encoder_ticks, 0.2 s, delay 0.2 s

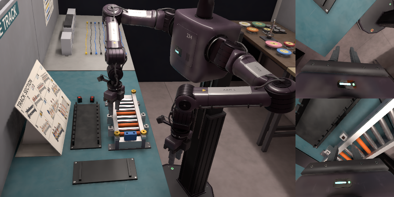R joints 95 24 -111 102 -70 0 43, 438 -74 109, 0 0 -100, -83 -55 0, 42. L joints 105 82 -118 123 -78 -6 -120, 355 348 137, 0 0 -100, -94 -34 0, 33. Torso joints 856. Base. Camera 862 966 898, -43 -73 -53, -89 46 8
3124,2325,780,3204,1254,2049,2537,42,3243,2981,708,3446,1163,1985,682,33,856,0,0,2048

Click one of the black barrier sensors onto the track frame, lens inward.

3111,2534,765,3233,1257,2015,2665,42,3241,2980,706,3443,1168,1983,680,33,858,0,0,2048
